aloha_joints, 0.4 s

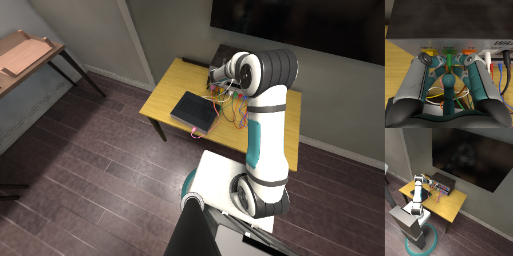R joints -31 43 96 88 -21 78, 728 291 954, 72 0 -70, -56 -59 -58, 24, tips 0 -22 147, 21 -7 147, 10 13 146, 12 -17 93, -16 -5 146. Torso joints 714. Base. Camera -1 211 1637, 39 16 -91, 37 -93 0
[-0.534, 0.755, 1.670, 1.542, -0.370, 1.365, 0.15, 0.000, -0.022, 0.147, 0.021, -0.007, 0.147, 0.010, 0.013, 0.146, 0.012, -0.017, 0.093, -0.016, -0.005, 0.146, 0.714, 0.000, 0.000, 0.000]

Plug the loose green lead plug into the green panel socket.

[-0.534, 0.755, 1.673, 1.537, -0.369, 1.370, 0.10, 0.000, -0.022, 0.147, 0.021, -0.007, 0.146, 0.001, 0.002, 0.141, 0.012, -0.017, 0.094, -0.005, -0.002, 0.142, 0.714, 0.000, 0.000, 0.000]
